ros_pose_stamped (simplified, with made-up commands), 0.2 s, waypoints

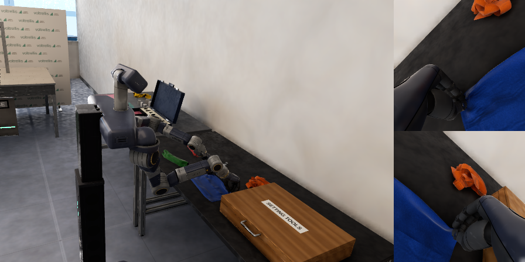R 611 -122 887, 9 0 -100, 99 7 9, 0, tips 16 43 123, 21 57 125, 5 55 124, -12 51 121, -28 53 109. L 621 130 867, 1 0 -100, -100 4 -1, 0, tips 14 -38 124, 17 -50 125, 4 -46 125, -13 -47 121, -28 -49 109. Base. Camera -288 -1385 1799, 43 83 -35, 90 -43 8
right_pose: {position: {x: 0.6109, y: -0.1220, z: 0.8874}, orientation: {x: 0.682, y: 0.730, z: 0.031, w: 0.033}}
right_gripper: {position: 0.0000}
right_thumb: {thumb_x: 0.0161, thumb_y: 0.0426, thumb_z: 0.1226}
right_index: {index_x: 0.0214, index_y: 0.0571, index_z: 0.1252}
right_middle: {middle_x: 0.0045, middle_y: 0.0545, middle_z: 0.1243}
right_ring: {ring_x: -0.0121, ring_y: 0.0513, ring_z: 0.1212}
right_little: {little_x: -0.0277, little_y: 0.0530, little_z: 0.1095}
left_pose: {position: {x: 0.6208, y: 0.1297, z: 0.8670}, orientation: {x: -0.693, y: 0.721, z: -0.004, w: 0.006}}
left_gripper: {position: 0.0000}
left_thumb: {thumb_x: 0.0141, thumb_y: -0.0384, thumb_z: 0.1243}
left_index: {index_x: 0.0168, index_y: -0.0502, index_z: 0.1253}
left_middle: {middle_x: 0.0042, middle_y: -0.0460, middle_z: 0.1249}
left_ring: {ring_x: -0.0130, ring_y: -0.0467, ring_z: 0.1212}
left_little: {little_x: -0.0276, little_y: -0.0490, little_z: 0.1094}
base: {forward: 0.0000, left: 0.0000, turn_left: 0.000}

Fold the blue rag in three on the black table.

right_pose: {position: {x: 0.6105, y: -0.1218, z: 0.8878}, orientation: {x: 0.682, y: 0.730, z: 0.031, w: 0.034}}
right_thumb: {thumb_x: 0.0172, thumb_y: 0.0560, thumb_z: 0.1172}
right_index: {index_x: 0.0204, index_y: 0.0460, index_z: 0.1211}
right_middle: {middle_x: 0.0047, middle_y: 0.0507, middle_z: 0.1224}
right_little: {little_x: -0.0276, little_y: 0.0530, little_z: 0.1095}
left_pose: {position: {x: 0.6167, y: 0.1308, z: 0.8759}, orientation: {x: -0.687, y: 0.727, z: -0.016, w: 0.018}}
left_thumb: {thumb_x: 0.0173, thumb_y: -0.0594, thumb_z: 0.1157}
left_index: {index_x: 0.0192, index_y: -0.0362, index_z: 0.1196}
left_middle: {middle_x: 0.0047, middle_y: -0.0407, middle_z: 0.1219}
left_ring: {ring_x: -0.0130, ring_y: -0.0473, ring_z: 0.1216}
left_little: {little_x: -0.0278, little_y: -0.0493, little_z: 0.1094}
base: {forward: 0.0001, left: 0.0002, turn_left: 0.000}
